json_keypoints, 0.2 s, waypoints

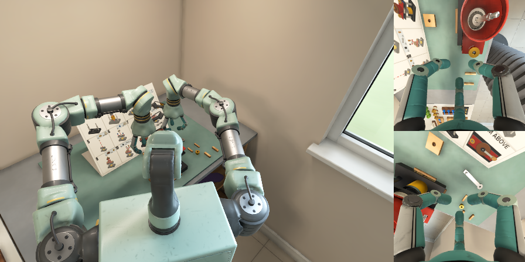R 653 -145 163, 0 0 -100, 52 -85 0, 34, tips 0 -25 133, 21 12 133, -22 13 133. L 499 3 221, 0 0 -100, -46 -89 0, 41, tips 0 28 147, 25 -14 147, -25 -14 147. Base. Camera -262 41 986, 71 -24 -67, -26 -96 6
{"right": {"points": [652.5, -144.3, 282.9, 638.6, -121.7, 162.8, 666.7, -167.8, 163.0], "thumb": [0.0, -24.8, 132.9], "index": [21.4, 12.5, 132.7], "middle": [-21.7, 12.9, 132.9]}, "left": {"points": [498.9, 3.7, 341.5, 484.5, -23.8, 221.6, 512.7, 30.8, 221.4], "thumb": [0.0, 28.4, 146.6], "index": [25.1, -14.4, 146.6], "middle": [-24.9, -14.4, 146.7]}, "base": [0.0, 0.0, 0.000]}

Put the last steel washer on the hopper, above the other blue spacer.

{"right": {"points": [652.4, -142.9, 283.2, 638.6, -120.4, 163.1, 666.6, -166.5, 163.4], "index": [21.6, 12.7, 132.8], "middle": [-22.3, 12.4, 132.9]}, "left": {"points": [498.9, 5.1, 341.4, 484.6, -22.6, 221.5, 512.7, 32.0, 221.3], "index": [25.1, -14.3, 146.5], "middle": [-24.8, -14.2, 146.6]}, "base": [-2.2, -7.9, 0.021]}
